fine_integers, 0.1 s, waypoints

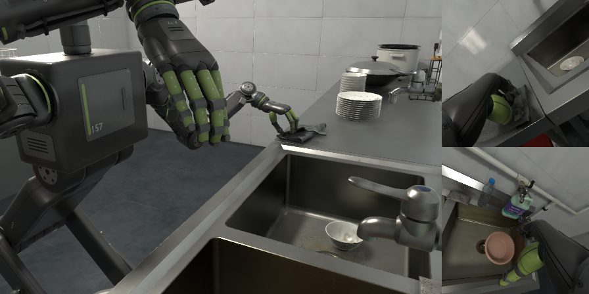R 459 -207 1109, 0 0 -100, 91 -42 0, 96, tips 15 -12 123, 21 106 124, 4 106 125, -13 107 122, -28 104 102. L 347 641 827, 42 -2 -91, -90 5 -42, 21, tips 15 -31 124, 21 -66 125, 4 -67 125, -12 -63 122, -28 -64 109. Camera 702 -600 1248, -43 83 -35, 89 45 -1
45936,-20722,110905,-26510,-16858,-51,9600,1495,-1202,12307,2111,10564,12424,395,10632,12533,-1254,10667,12163,-2815,10435,10223,34735,64052,82736,-19289,20353,-4510,2066,1526,-3089,12395,2063,-6620,12514,402,-6691,12472,-1242,-6294,12184,-2775,-6441,10913

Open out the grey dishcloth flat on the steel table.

45925,-20747,110905,-26479,-16868,-62,9600,1492,-1200,12307,2112,10562,12425,393,10631,12533,-1256,10666,12164,-2816,10434,10224,34795,64052,82815,-19300,20353,-4492,2123,1533,-3059,12403,2064,-6658,12440,402,-6591,12472,-1243,-6223,12185,-2769,-6455,10915
